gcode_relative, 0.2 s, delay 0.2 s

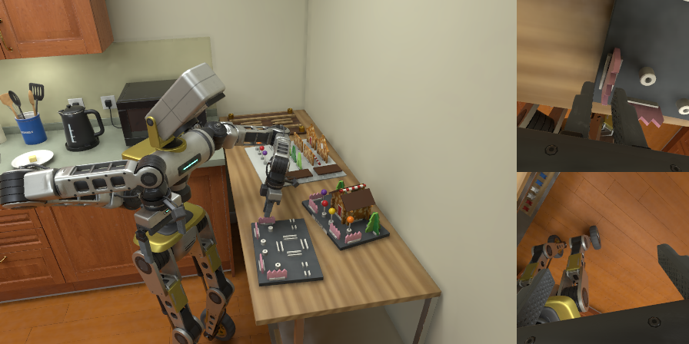R 288 -319 302, 0 0 -100, 0 -100 0, 110. L 299 180 70, -20 -14 -97, 58 -82 0, 20. Base. Camera 851 -803 914, -44 74 -51, 87 49 -3

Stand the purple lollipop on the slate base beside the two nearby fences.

T2 G91 G1 X-21.5 Y39.7 Z8.5 A-0.2 B0.3 C0.9 S45.2
